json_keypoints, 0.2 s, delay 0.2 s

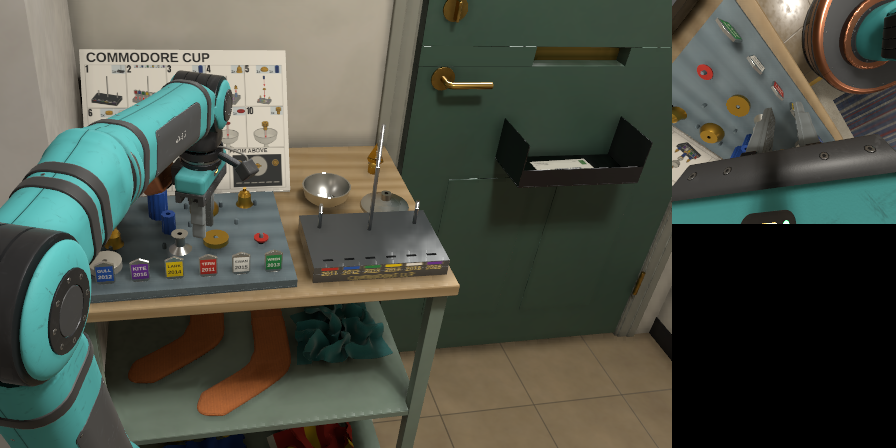R 442 -27 916, 0 0 -100, -99 14 0, 26. Camera -502 -244 1590, 82 0 -57, 5 -100 8
{"arm": {"points": [442.4, -27.4, 1035.7, 465.3, -30.7, 915.7, 419.5, -24.3, 915.7]}}

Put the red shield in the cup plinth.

{"arm": {"points": [455.4, -31.5, 999.6, 474.4, -26.1, 879.5, 435.8, -37.0, 879.6]}}
